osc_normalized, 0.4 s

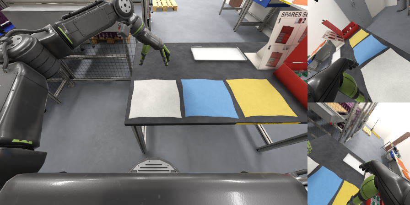R 452 -371 432, 0 0 -100, 100 0 0, 96, tips 15 -12 123, 21 106 124, 4 106 125, -13 107 122, -28 104 102. L 535 -2 156, 0 0 -100, 0 100 0, 96, tips 15 12 123, 21 -106 124, 4 -106 125, -13 -107 122, -28 -104 102. Base. Head 0 55. Camera 95 -1 472, 57 0 -82, 0 -100 0

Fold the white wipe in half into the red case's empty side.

[-0.119, -0.276, -0.159, 0.067, 0.002, -0.037, -1.00, 0.000, 0.000, 0.000, 0.000, 0.000, 0.000, 0.000, 0.000, 0.000, 0.000, 0.000, 0.000, 0.000, 0.000, 0.000, 0.000, 0.000, 0.000, 0.000, 0.000, 0.000, -1.00, 0.000, 0.000, 0.000, 0.000, 0.000, 0.000, 0.000, 0.000, 0.000, 0.000, 0.000, 0.000, 0.000, 0.000, 0.000, 0.000, 0.000, 0.000, 0.000, 0.000]
